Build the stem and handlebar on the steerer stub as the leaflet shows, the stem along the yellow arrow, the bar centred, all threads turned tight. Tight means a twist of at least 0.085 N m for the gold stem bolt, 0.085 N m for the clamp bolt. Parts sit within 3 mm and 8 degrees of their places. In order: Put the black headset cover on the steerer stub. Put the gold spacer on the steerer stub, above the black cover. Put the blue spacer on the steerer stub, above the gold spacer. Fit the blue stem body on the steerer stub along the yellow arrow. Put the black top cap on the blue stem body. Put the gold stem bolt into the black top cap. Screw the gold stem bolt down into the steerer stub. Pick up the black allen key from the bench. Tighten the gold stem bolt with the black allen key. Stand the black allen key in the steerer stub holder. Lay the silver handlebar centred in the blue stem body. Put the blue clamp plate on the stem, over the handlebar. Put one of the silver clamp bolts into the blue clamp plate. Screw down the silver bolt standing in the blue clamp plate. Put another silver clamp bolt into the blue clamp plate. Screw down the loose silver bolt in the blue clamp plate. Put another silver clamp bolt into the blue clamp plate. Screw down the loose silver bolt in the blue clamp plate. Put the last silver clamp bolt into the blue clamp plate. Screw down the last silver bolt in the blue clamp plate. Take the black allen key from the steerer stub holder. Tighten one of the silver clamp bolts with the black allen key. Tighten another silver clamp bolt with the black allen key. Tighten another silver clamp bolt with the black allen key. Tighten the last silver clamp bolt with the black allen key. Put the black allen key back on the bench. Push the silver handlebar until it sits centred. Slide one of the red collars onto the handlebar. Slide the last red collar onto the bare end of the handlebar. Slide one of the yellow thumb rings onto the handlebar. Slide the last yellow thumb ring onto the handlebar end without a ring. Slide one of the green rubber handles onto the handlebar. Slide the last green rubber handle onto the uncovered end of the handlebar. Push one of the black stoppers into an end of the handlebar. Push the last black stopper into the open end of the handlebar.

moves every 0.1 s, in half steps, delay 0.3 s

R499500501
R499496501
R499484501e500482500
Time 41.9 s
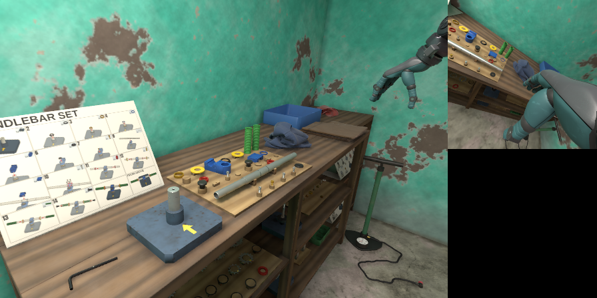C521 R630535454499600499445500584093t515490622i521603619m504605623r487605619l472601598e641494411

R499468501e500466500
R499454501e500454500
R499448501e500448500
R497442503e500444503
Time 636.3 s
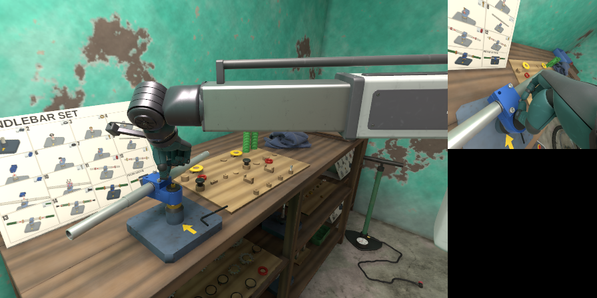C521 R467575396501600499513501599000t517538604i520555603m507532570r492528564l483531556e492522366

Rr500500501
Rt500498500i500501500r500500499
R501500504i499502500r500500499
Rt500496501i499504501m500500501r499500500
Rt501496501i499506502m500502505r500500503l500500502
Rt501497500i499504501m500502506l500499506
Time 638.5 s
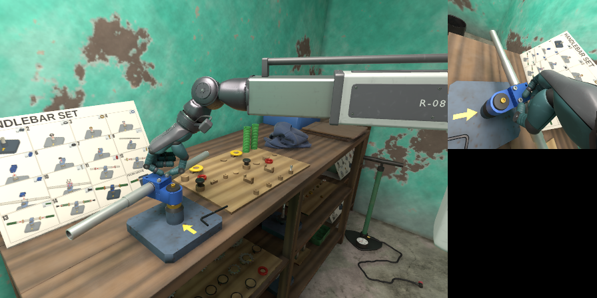C521 R466575397502600500405502469000t517534604i518561605m507536586r491532579l481532571e513522400

R497498503496442501500
R500498503497480500500
hold
hold
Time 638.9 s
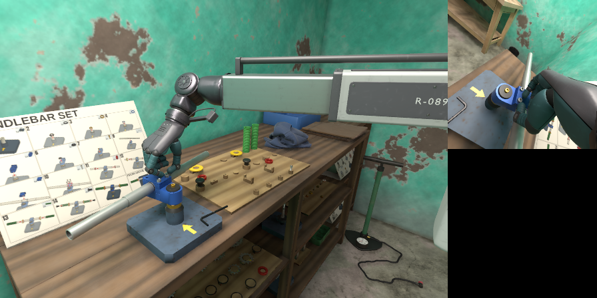C521 R464575397501600500439500421000t517534604i518561605m507536586r491532579l481532571e502522410

R501500499
R504500496t500502500i500498500
Rt500505500i501495499
hold
Ri501495499
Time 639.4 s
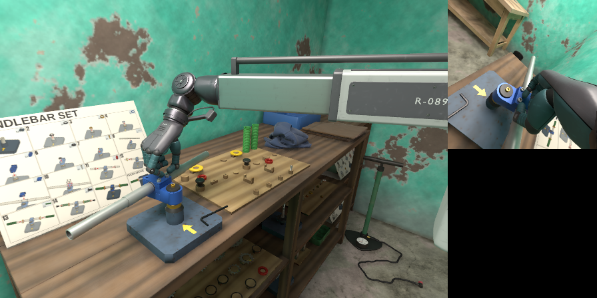C521 R465575396501600499442499418000t517534604i518561605m507536586r491532579l481532571e500522412

Rt500498500i500495499
Rt500499499i500499499r500500499l501500500
Rt501502497i501498498m500499497r500499496l501500497
Rt501505498i501497498m500498496l502499496
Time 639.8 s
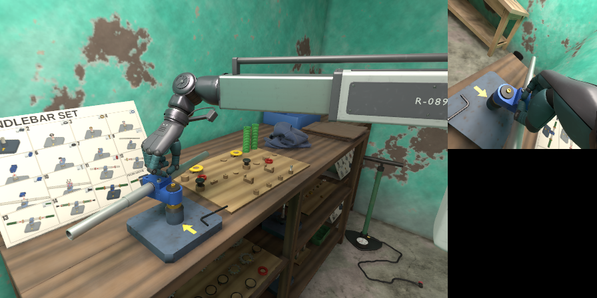C521 R465575396501600499442499418000t517537605i519556604m507536586r491532579l481532571e501522411

R503500503500506500500t501506498i501496498m500498496r500499496
R503500503500542500500m500498496r500499496l502500496
R503500503499580499500m500498496r500499496l502500496
R504500502500596500500m500499496r500499496
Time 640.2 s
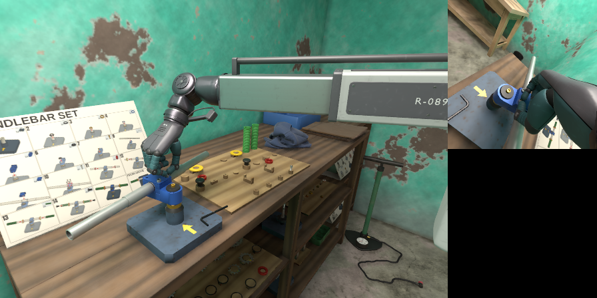C521 R465575396501600499442499419000t518537604i520555603m507535583r492531576l482531568e501522411

R503500500501600499500m500499496r500499496l501499496
R503500500503600500500m500499496r500499496l500499496
R503502500501600501500m500499496r500499496
R503502497501600501500m500499496r500499496l500500498
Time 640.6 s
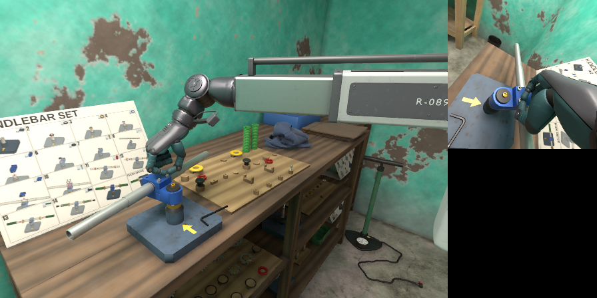C521 R465575397502600498406501465000t517538604i520554603m507533579r492530572l484531563e514522399

R503500497503600500500m500500496r500499496l500501498
R500500497503600500500
R500502497503600500500
R499502499501600499500m500500498r500500497l501500499
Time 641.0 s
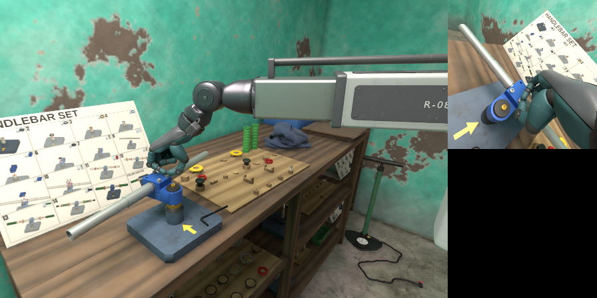C521 R466575397502600498408503539000t517538604i520555603m507532574r492528568l483530559e516522382

R499500499503600497500
R499500499503600497500
R497500500503594497500
R497500500501558499500
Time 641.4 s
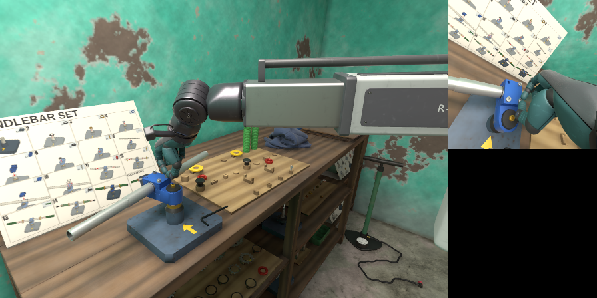C521 R467575396501600497460503591000t516538604i520555603m507532571r492528565l483531557e504522369

R497500503501520499500
hold
hold
Rt501502499i500497498
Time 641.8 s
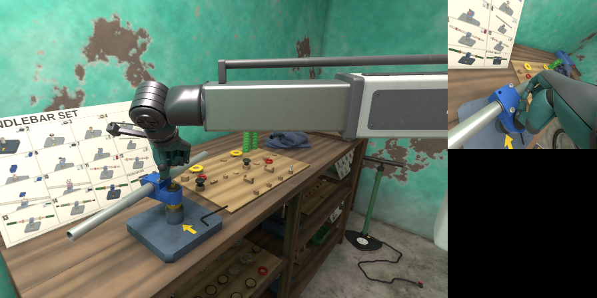C521 R467575395501600499512501599000t516538604i520555603m507532570r492528564l483531556e492522365

Rt500499500i500500499r500500501
Ri500501500r500500501
Rt500499500r500500499
Rt500499500i500502501r500500499
Rt500498500i500502501
Rt500495500i500504501
Rt500496500i499505501m500501505r500500503l500500502
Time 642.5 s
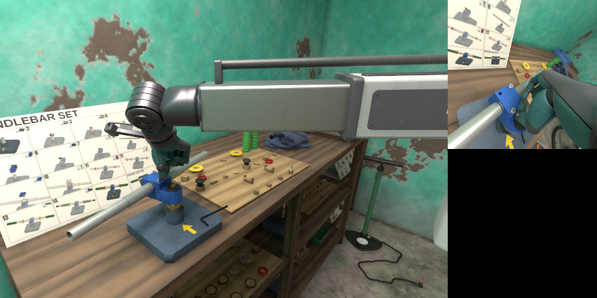C521 R467575396502600499513501599000t516537604i520556604m507532570r492528565l484531556e491522366

Rt501499500m500502510l499500508
Ri499502500m500503512r499502507l499500507
R501500501499478501500m500503510r499502506l499501510
R501500504499438501500m500502507r499501504
R503500506499410501500m500501503r500501503l500501505
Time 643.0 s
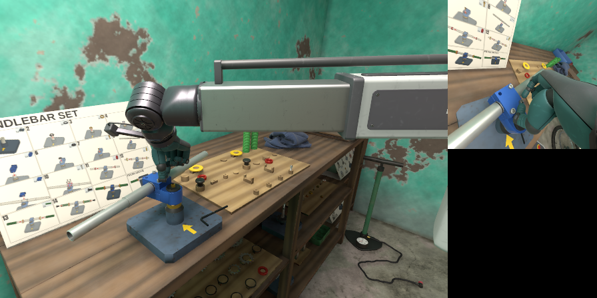C521 R467575396502600499513501599000t517533604i519561605m507533577r493528568l483530561e491522366

R503500506499400501500m499501502r500501503
R501498504499400501500l500501502
R500498506499400501500r499501502l500501502
R498498507498400504500m500500501l500501502
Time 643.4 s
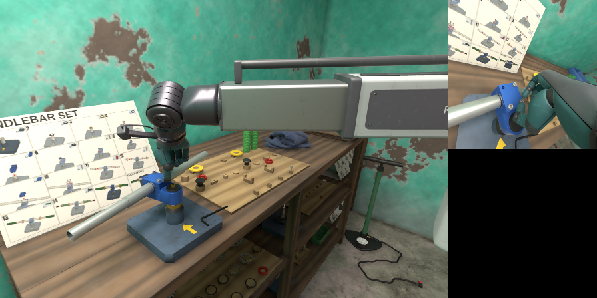C521 R467575396502600498473502596000t517534604i519562604m507536585r492530574l482531567e502522368

R498500507498400504500
R497500506497400503500
R496498504497400503500
R496498504497400503500
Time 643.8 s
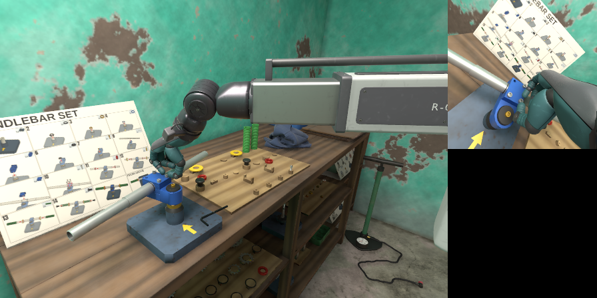C521 R466575396503600499410503543000t517534604i519562604m506536586r491531578l481532570e517522384

R496498504496400501500
R494498503496400501500
R494498500496400501500
R496498498496422501500
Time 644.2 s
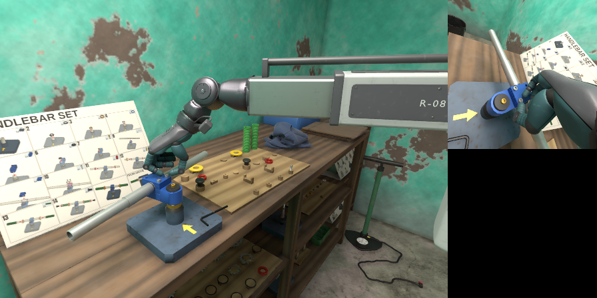C521 R465575397502600500405502469000t517534604i519562604m506536587r491531578l481532570e512522402

R497498503497462500500
hold
hold
hold
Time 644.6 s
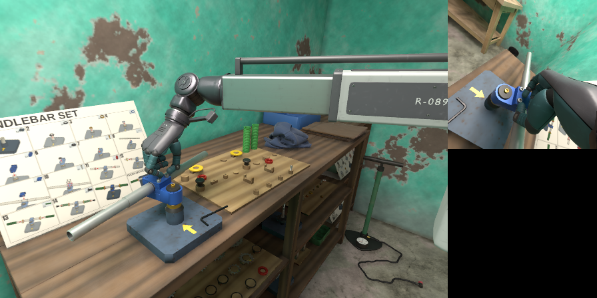C521 R464575396500600499441500419000t517534604i519562604m506536587r491531578l481532570e500522412

R504500499
R509500497t500502500i500498500
Rt500505500i500495499
hold
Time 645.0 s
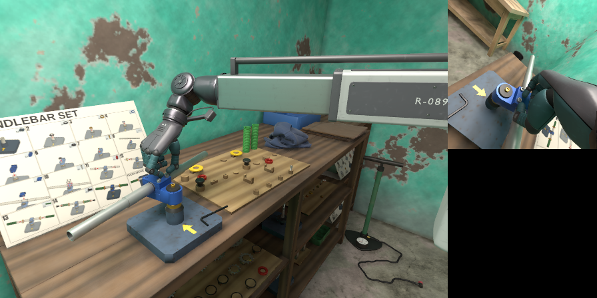C521 R464575396501600499442500418000t517534604i519562604m506536587r491531578l481532570e500523412

Ri500495499
Rt500499500i501495499
Rt500497499i500498499
Rt500500499m500500499l501500500
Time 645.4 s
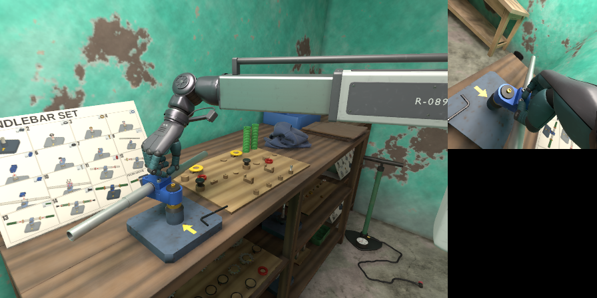C521 R465575396501600499442500418000t517538604i519557604m506536587r491531578l481532570e501523411

R501500501t501505497i501496497m500498496r501499496l502499496
R501500501500508500500
R503500503500544500500m500498496r500499496
R503500503500584500500m500498496r500499496l502500496
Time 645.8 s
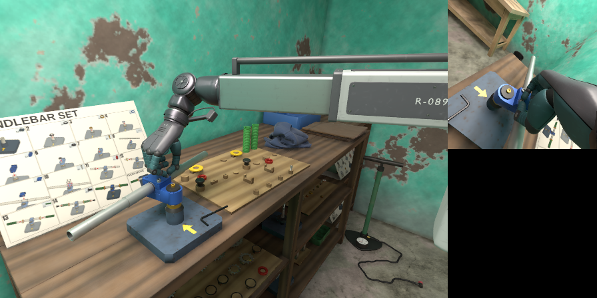C521 R465575396501600499442500418000t517537603i519555603m506536585r491531577l482532569e501523411

R504500502500602500500m501498496r500499496
R504500502500606500500m501499496r500499496l501500496
R504500502503606500500m500499496r500499496l501499496
R503500500503606500500m500499496r500499496
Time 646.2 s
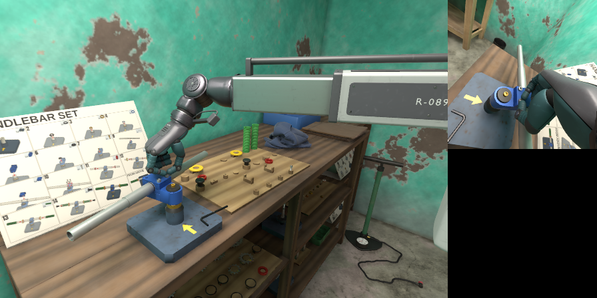C521 R465575396502600498409501459000t517538603i520555603m506533580r492530572l483531564e512522403

R503500497503606500500m500499496r500499496l500500497
R501500499503598500500m500499496r500499496
R500498500503562503500
Rm500500497r500500497l500500499
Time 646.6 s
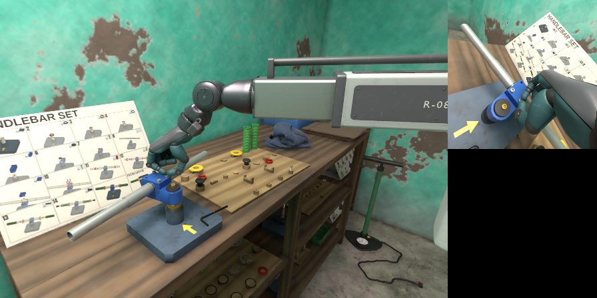C521 R466575396502600498407503537000t517538603i520555603m507532576r492528568l484530559e517522384

R499500501501504499500
hold
Rm500501498r500501498
Rt501503498i500497498
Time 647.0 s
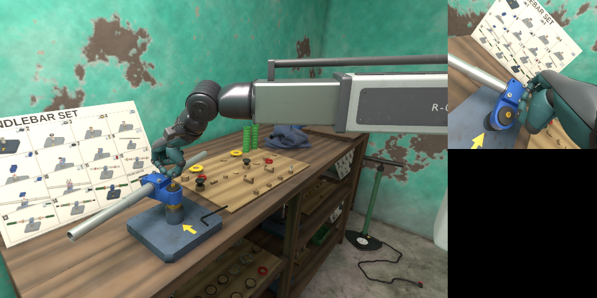C521 R467575396501600499421502561000t517538604i520555603m507531572r492528565l483531557e515522378

Rt500501499i500499499m500501500r500500499
Rt500499500i500501500m500499501r500499501
Rm500499501
Rt500498500m500499501
Ri500502500
Rt500496500i499504501m500500501l500500501
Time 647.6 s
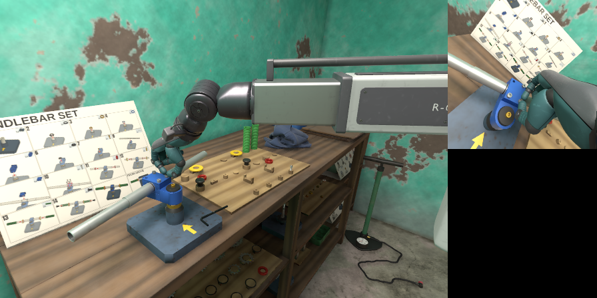C521 R466575396501600499421502561000t517537604i520555603m507532571r492528565l483531557e515522378

Ri499505501m500501503r500500503l500499505
Rt501498500i499504501m500501505r499502507l500501508
Rt501500500m499503511r499502507l500501505
R500500503500492500500i500501501l500502508
R500500503500456500500m500502505r500501503
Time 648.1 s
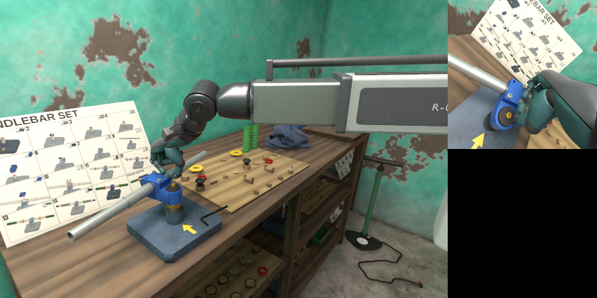C521 R466575396502600499421502561000t517534604i519560604m507532573r492528568l483530560e514522378

R500500506499416501500m500501503r500501503l500501506
R498500507499398501500m500501503r500501503l500501502
R498498507499394501500l500501502
R496498504496394501500m500501503l500501502
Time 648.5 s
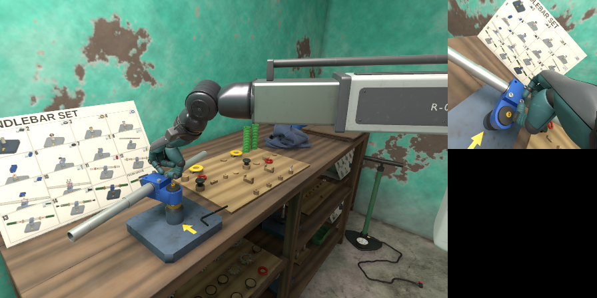C521 R466575396502600499413502549000t518534604i519562605m506534583r492530575l482531567e516522380

R494498503496394501500m500501502
R494498503496394501500
R494498503496400501500
R497498503497438500500
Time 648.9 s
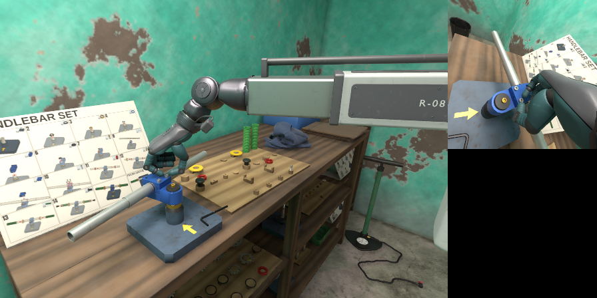C521 R465575396502600500407502464000t518534604i519562605m506535586r492531578l482532570e511522403

R500498503497478500500
hold
hold
R501476504
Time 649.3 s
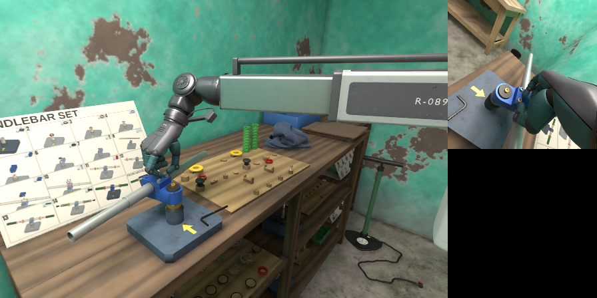C521 R464575396501600499442500419000t518534604i519562605m506536587r492531578l482532570e500523412

R505452506500502500500t500498500i500502500
R528450521500508500500t500497500i499503500
R554462540499514499500
R569486553500518500500
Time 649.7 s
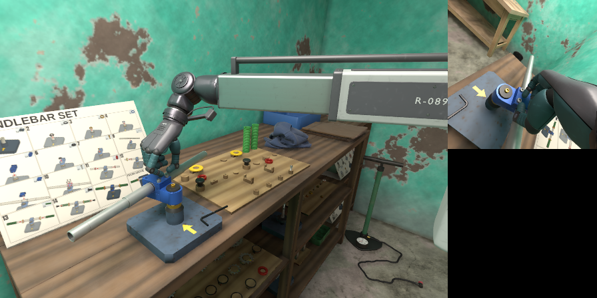C521 R464571397500600498442499419000t518534604i519562605m506536587r492531578l482532570e501518412

R577512559501520499500
R581522561500520497500
R583522562500520500500
R583522562500522500500
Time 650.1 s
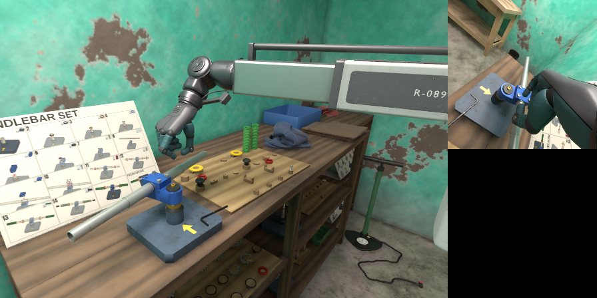C521 R476565405500600499433499426004t518531604i518564605m506536587r492531578l482532570e517515418

R581522561501522499500
R580522562501520499500
R580524562501520499500
R581524561500522497500
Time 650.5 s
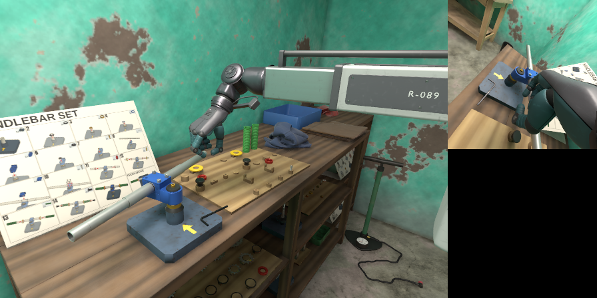C521 R495570418500600498422499438004t518531604i518564605m506536587r492531578l482532570e537520426

R581522561500522497500
R581522564500520500500
R581522564500520500500
R581522561501522499500
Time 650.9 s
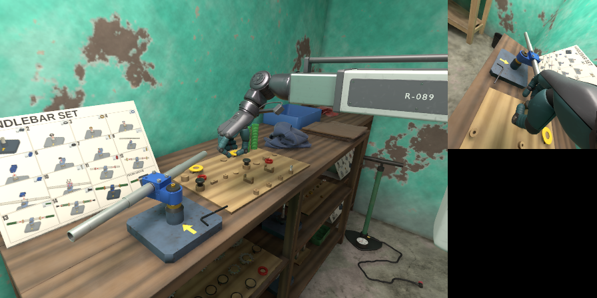C521 R512576431501600498413500451004t518531604i518564605m506536587r492531578l482532570e555524433

R581522561501522499500
R581522561501520499500
R580522562501520499500
R580524562501522499500
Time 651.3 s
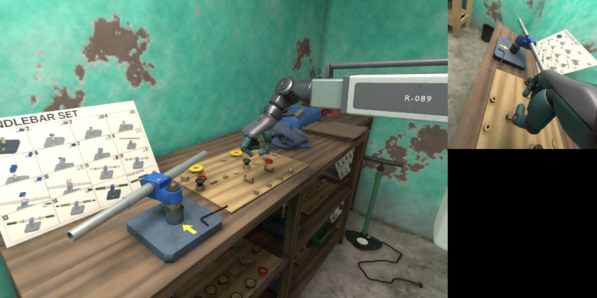C521 R530580445500600498406499466004t518531604i518564605m506536587r492531578l482532570e573528440

R580524562500522497500
R579524561500520497500
R575526556501518499500
R551534540501514499500
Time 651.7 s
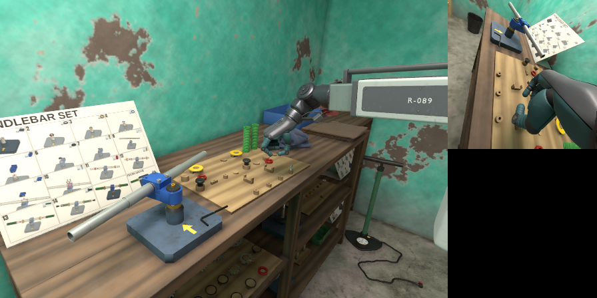C521 R548586458499600498402499482004t518531604i518564605m506536587r492531578l482532570e589532447

R526538522501508499500
R508526509
hold
hold
